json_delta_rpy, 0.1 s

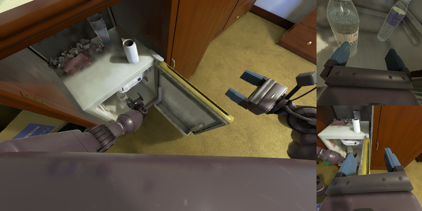R 553 -263 766, 70 70 -14, 72 -67 20, 73. L 702 208 314, 82 50 -29, 54 -84 8, 94. Camera 351 2 1070, 36 1 -93, 3 -100 0

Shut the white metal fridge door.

{"right": {"position": {"x": 4.1, "y": -0.3, "z": -7.6}, "rotation": {"roll": -0.8, "pitch": 2.6, "yaw": 0.3}, "grip": 0.35}, "left": {"position": {"x": 2.3, "y": -8.9, "z": 2.8}, "rotation": {"roll": -0.1, "pitch": -1.3, "yaw": -3.9}}}
